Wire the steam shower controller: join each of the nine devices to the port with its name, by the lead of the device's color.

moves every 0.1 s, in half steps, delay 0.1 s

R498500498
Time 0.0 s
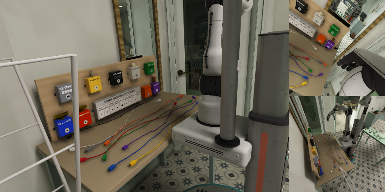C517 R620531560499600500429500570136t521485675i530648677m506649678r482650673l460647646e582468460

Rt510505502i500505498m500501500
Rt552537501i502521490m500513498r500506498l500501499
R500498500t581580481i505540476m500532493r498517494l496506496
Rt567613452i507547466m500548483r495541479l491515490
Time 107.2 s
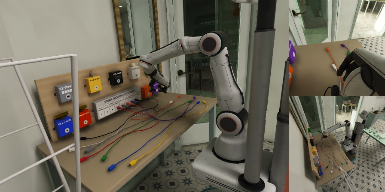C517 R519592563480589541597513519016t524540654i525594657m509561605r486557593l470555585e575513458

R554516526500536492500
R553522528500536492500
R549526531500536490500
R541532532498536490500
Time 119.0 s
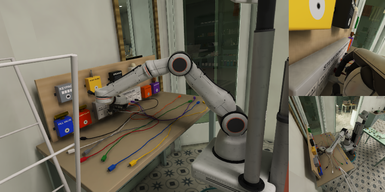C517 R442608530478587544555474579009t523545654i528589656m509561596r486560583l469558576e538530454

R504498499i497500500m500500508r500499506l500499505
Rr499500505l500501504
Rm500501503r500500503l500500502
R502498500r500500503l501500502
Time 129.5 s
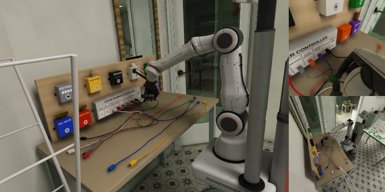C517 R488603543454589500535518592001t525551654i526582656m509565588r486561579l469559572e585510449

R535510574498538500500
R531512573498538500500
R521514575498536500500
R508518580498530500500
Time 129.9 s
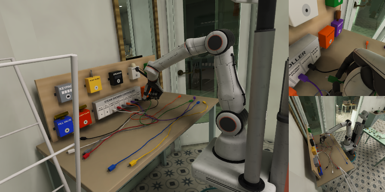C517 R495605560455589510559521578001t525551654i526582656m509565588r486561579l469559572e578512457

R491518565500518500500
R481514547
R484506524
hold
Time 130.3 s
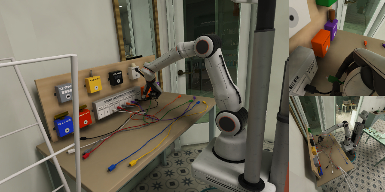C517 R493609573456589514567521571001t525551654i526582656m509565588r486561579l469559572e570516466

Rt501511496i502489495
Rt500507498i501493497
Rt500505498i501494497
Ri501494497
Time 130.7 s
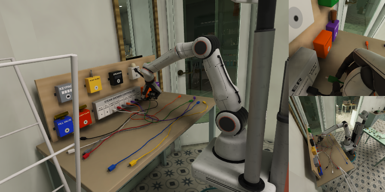C517 R493609573456589515567521571001t524550654i526582656m509565588r486561579l469559572e570516465

Rt501505498
R496498503500502500500
R486498511502504502500
R479498517502504502500
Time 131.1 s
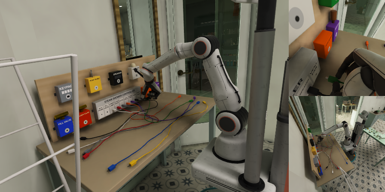C517 R491609574456588516568521571002t524550654i526582656m509565588r486561579l469559572e569517467

R479498517500504502500
R480498514500504502500
R484498513t501507498i501493497
R490498510t501508497i502491496
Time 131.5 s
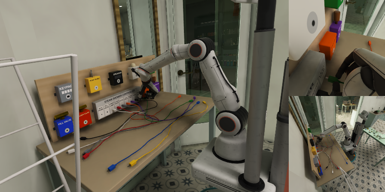C517 R487609578456588517569521569002t524550654i526582656m509565588r486561579l469559572e565519470

R491498508t501507497i501492496
R493498506t501505498i501494497
hold
Rt501507498i501493497
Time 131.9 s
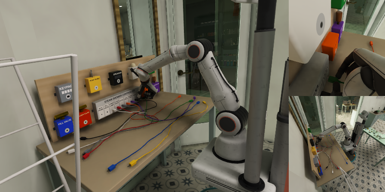C517 R486609579456588518569521569002t524550654i526582656m509565588r486561579l469559572e564520471

Rt502508497i502491496
Rt502510496i502490495
R496498503t503515493i503485492m500499501r500500501l500500501
R491498506t504519491i504481489
R486498509t504520491
R482498510i504480489r500500499l501500500
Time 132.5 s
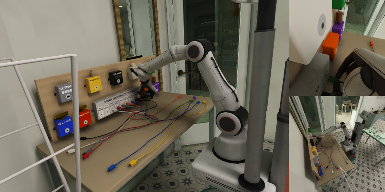C517 R485609580456588517570521568001t523551654i526582656m509564589r486561580l468559573e563520472

R483496507
R487498505502500500500t504519491
hold
hold
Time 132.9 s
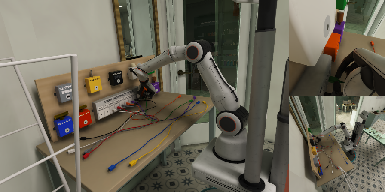C517 R484609580456588518570521568000t523552653i527582657m509564589r486561580l469559572e563521472

R495498503t504514494i502484492
R498498500t501505498i500494498
R500498500t500499500i500501500
hold
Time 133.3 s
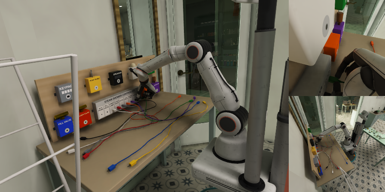C517 R484608580456588519570521568001t523551654i527583657m509564589r486561580l469559572e563520472

Rt500498500i501502500
R498500500t500498500i500502500
Rt500494501i499505500m500499502r500499502l500499502
Rt501493501i498504499m500499508r500500505
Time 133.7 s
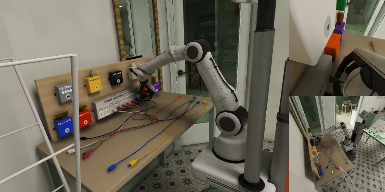C517 R484608581456588518570521569004t522549653i527586657m509563589r486561580l469559572e563521472

Rt502493501m500499508r500498505l501497507
R503498495t502494502m500500509r500495506l501499504
R512484487t501491502i499504500m500500508r500497506l502497505
R520468476t500491502r500498505l501498504
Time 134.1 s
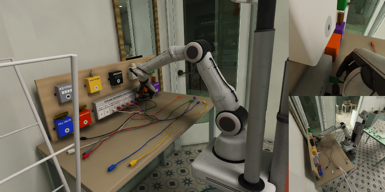C517 R484608580456588518570521569012t525542654i525589656m509562600r486557587l469557578e564520471

R526452456500496500500t499496500l501498504
R526450436500490498500t499502499m500500502r500500503
R514454420502480498500t499504499l500501502
R502462408502470498500r500501502
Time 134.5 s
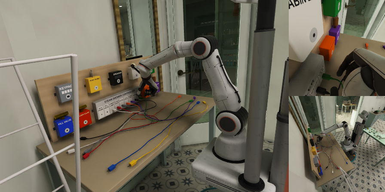C517 R489599569455588516566520572019t524537655i525593656m509562605r486556592l470554583e574514460

R489472404502464498500t500502500l500501501
R483480404504464497500
R476486401504464497500
R474488399502464498500
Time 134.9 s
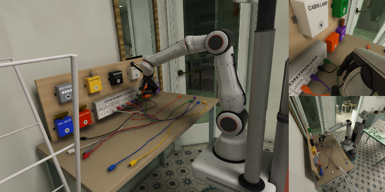C517 R486594548454589507546517587016t524540655i525593656m509562606r486557593l470555584e584510449

R474492401502464498500
R472494400502464500500
R472496400502466500500
R472496400502466500500
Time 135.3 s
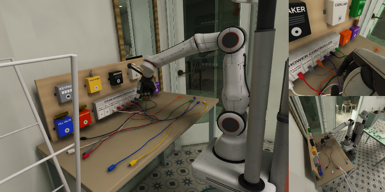C517 R479592526455589498522513597016t524540655i525593656m509562606r486557593l470555584e593510442

R472498402502468500500
R472500400502466500500
R472502400500468500500
R474502399500468502500
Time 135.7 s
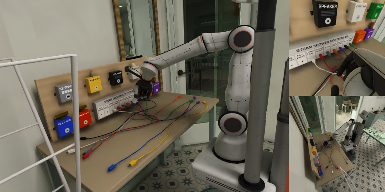C517 R473592504457590491499510600016t524540655i525593656m509562606r486557593l470555584e599510440

R474504399500468502500
R475506399500468502500
R476506401500468500500
R477506398502468502500
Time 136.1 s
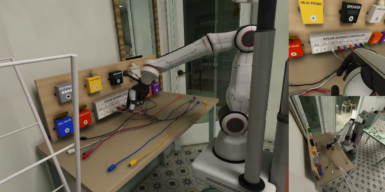C517 R467594482460590483477508597016t524540655i525593656m509562606r486557593l470555584e603510440

R479506396502470502500
R481508398500470502500
R481510398498468502500
R483514397500470502500
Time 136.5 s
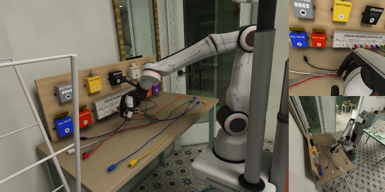C517 R463595459464591478456505590016t524540655i525593656m509562606r486557593l470555584e604511442

R485514397500470502500
R487514396500470502500
R490516398498470502500
R491520396498470502500
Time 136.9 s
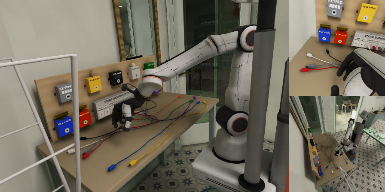C517 R460599437469591472438502578016t524540655i525593656m509562606r486557593l470555584e601510443

R494524399500472502500
R496528399501472504500
R499538406499474504500
R502546418498478502500
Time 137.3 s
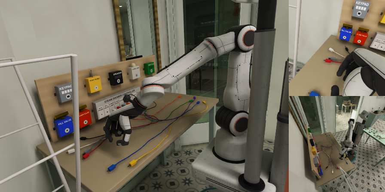C517 R458604415473591468423500564016t524540655i525593656m509562606r486557593l470555584e596510443

R503550444498486500500
R502544471
R502528491496498501500
hold
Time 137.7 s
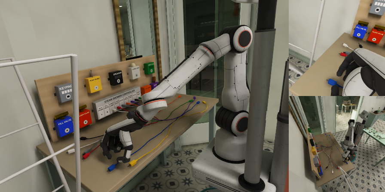C517 R458614404476591466418500557016t524540655i525593656m509562606r486557593l470555584e590510441

hold
R500498500500500500500
hold
R500500502t500502500i500497500
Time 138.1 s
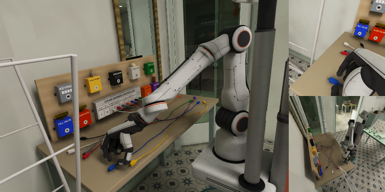C517 R458615404476590465418500557016t524540655i525593656m509562606r486557593l470555584e590510441

R497508505t500504500i500496500
R493516507t500501499i500498499
R493522507500502500500t501507497i501493497m500500497r500501498l501500498
R495522507t500499500i500499500m499500500r499500500l500500501
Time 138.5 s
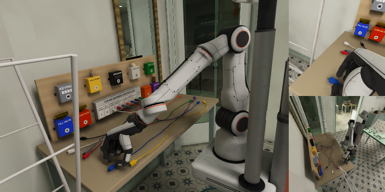C517 R457617405476590465418500557012t524543654i525590656m509562605r486557593l470555584e587510440

R499520504500502500500t501503499i501495499m500500498r500500499l500500499
R500516502t500499502i500502502m500500502r500500501l500500501
Rt500502500i500498500m500500501l501500500
R500502502t499499501i499502501m500500502l501500501
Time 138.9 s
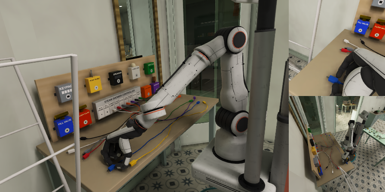C517 R457622406475591465418500558008t525545654i525587656m509562605r486557593l470555584e585510440

hold
Ri499502501
Rt500502501i500498501
Rt500505501i501496501
Ri501495500
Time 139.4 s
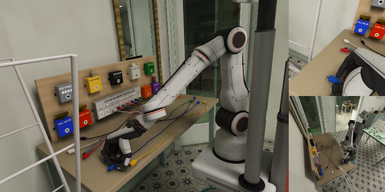C517 R456621406475590465419500558005t525547655i525586657m509562605r486557593l470555584e585510440

Rt499504500i500495500
Rt499498500i499500500
Rt500503498i501496498m500500498r500500499l500500499
Rt501508496i502491495m500499495r500500496l500500496
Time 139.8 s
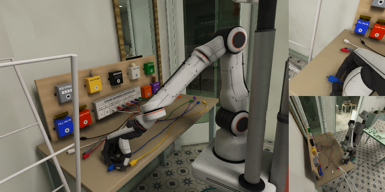C517 R456621406475591465419500558002t525549654i526583656m509562605r486557593l470555584e585510440

Rt501512495i502488494l501500496
Rm500500495r500500496l501501496
Rt501512496i502489495m500500495r500500496l501501496
Rt501512495m500500496r500500496
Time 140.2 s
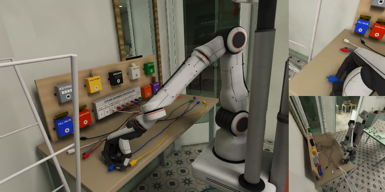C517 R457622406475591465419500558000t525550654i526582656m509561598r486557588l470556579e585510440

Rm500500496r500501496l500501497
Ri502488494m500500496r499501496l500501497
Rm500500496r499501496l500501497
R500496502m500501496l500501497
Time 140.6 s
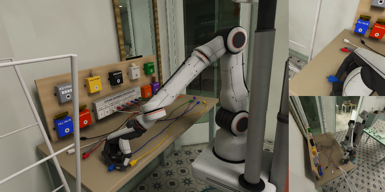C517 R457622406475591465419500558000t525550654i526582656m509561593r486558583l470558575e585510440

R500482502r500502498l500501498
R498464509500502502500t501510496i502490495m500502498r500502498l500501498
R487448527500506502500t501506498i501494497m500502498l500501499
R477446546500514502500t501504499i501495498r499502498
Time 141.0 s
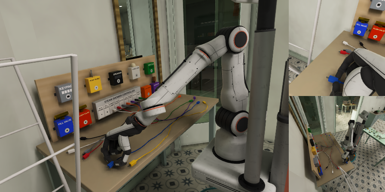C517 R455615408474590466420499560001t525550654i526582656m509563589r486560580l469559572e588510441

R466454564502524502500
R459462578505530503500t500505498
R459472588505534503500t500507497i501493497r500501500
R463478589505536505500t500508497i501492496
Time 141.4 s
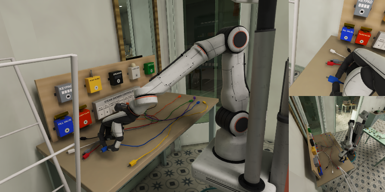C517 R447607424467591474433497575002t525550654i526582656m509564588r485561579l469560572e586510441

R466482593505538505500t501509496i501490495
R470484594507538505500t502511495i502489494
R476488593507536505500t502512495i502488494
R482490591507538503500
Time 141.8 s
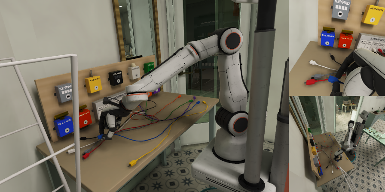C517 R440604445459590487456493589001t524550654i526582656m509564588r486561579l469560572e580511440

R485492589507538503500
R489494588509538502500
R495494587509536502500
R499496584509536502500
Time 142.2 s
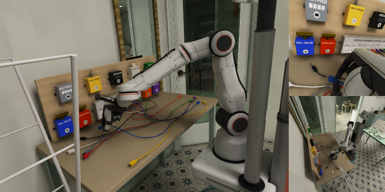C517 R438602465456590502481489598001t524550654i526582656m509564588r486561579l469560572e572512440

R502498581509538502500
R506500578508538500500
R509500576508538500500
R513502573508538500500
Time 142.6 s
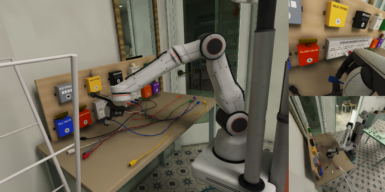C517 R439602482459589517508485598001t524550654i526582656m509564588r486561579l469560572e564515441

R513502567508538498500
R515504562508538498500
R518506558508536498500
R519506553506536499500
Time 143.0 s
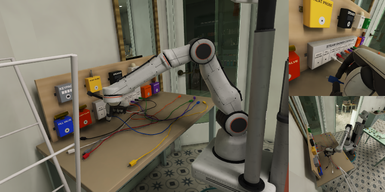C517 R443603496466589531534480592001t524550654i526582656m509564588r486561579l469560572e555519443

R518506549506536499500
R515510544507536496500
R508516547507534496500
R498520549505530497500
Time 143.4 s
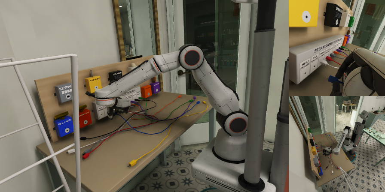C517 R446605507477588542556476579001t524550654i526582656m509564588r486561579l469560572e544525445

R485520546504520497500
R477514537
R486506521
hold
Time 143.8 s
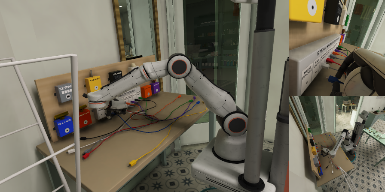C517 R443609515483588545563474574001t524550654i526582656m509564588r486561579l469560572e535532448

R502496500t502510496i502490495
Rt501506498i501494497
R500498502500500502500t501504498i501495497
R491498508503502504500
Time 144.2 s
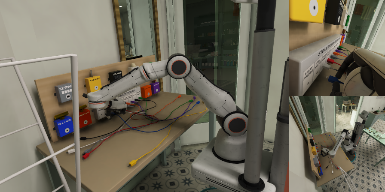C517 R443609515482587545563475574002t525550654i526582656m509564588r486561579l469560572e535532448

R483498516503504504500
R479498518503506504500i501495498
R481498518503504504500t501506498
R484498513503502504500t501507498i501493497
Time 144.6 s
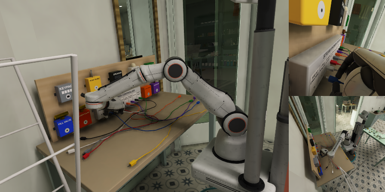C517 R438609519482586548566475571002t525549654i526582656m509564588r486561579l469560572e531536450

R488496513t501506498i501494497
R490496510t501505499i501495498
R492496510
Rt501505498
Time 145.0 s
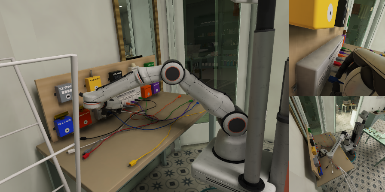C517 R436609521482586548566475570002t525550654i526582656m509564588r486561579l469560572e528538451

R499498504i501494497
Rt501507497i501493496
Rt502508497i502492496
Rt502511495i502489494m500500501
R495498505t503517492i503483491
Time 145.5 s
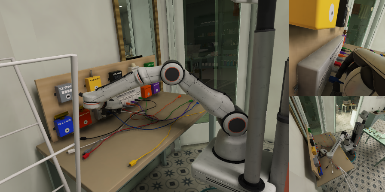C517 R435609521481586548566475570001t524550654i526582656m509564588r486561579l469560572e528538451

R489498508t503519491i503482489
R488498511i504481489
R488498513500500500500t503519491
R490498510
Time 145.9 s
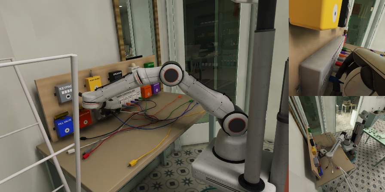C517 R434609522481586548567475570001t524551654i526582656m509564589r486561579l469560572e527540451

hold
hold
R495498503t502510496i502489495
R500498502t501500500i500499500
R500498502t500499500i500501500
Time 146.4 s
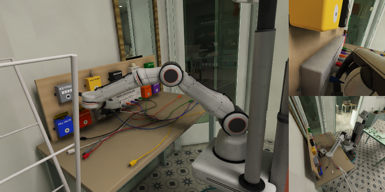C517 R434608522481585549567475570001t523551653i525583656m509564589r486561579l469560572e527540451

Rt500498500i500502500
Rt500498500i500502500
Rt500497500i500502500
Rt500497500i499503500
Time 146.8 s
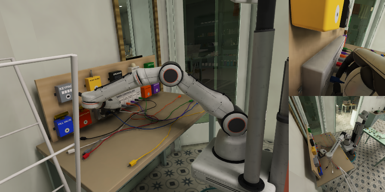C517 R434608523481585548567475570005t522549653i525586657m509564589r486561579l469560572e527540452

Rm500499503r500499502l500499502
Rt501498501i500502500m500499508r500496505l501498505
Rm500499508r500495507l502496506
R504498499t502498501m500500509r500498508l501499505
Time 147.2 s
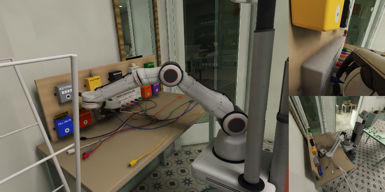C517 R434609523481586548566475570009t523546654i525589657m509563595r486558583l469558576e527540451

Rm500499508r500500506l500500505
Rr500501505l500500504
Rr500500503
Rm500500501r500500503l501500502
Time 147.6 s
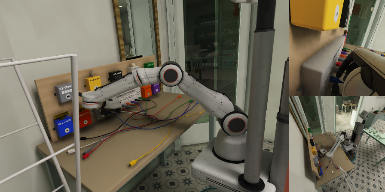C517 R434609522481586548566475570010t524544655i525589657m509562604r486557591l469556582e527540451

Rl501500502
R509488496t500496500i499504500
R518474486l500499501
R527458472500498500500
R537446460498492500500
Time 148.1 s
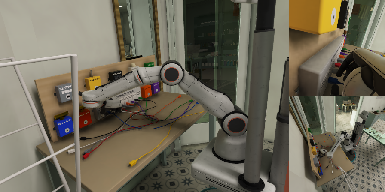C517 R436605520481585548566475570015t524541655i524593657m509562605r486557594l470556584e531536450

R536446454496482503500
R522458459496472503500
R511472463496466501500
R506480460494464501500
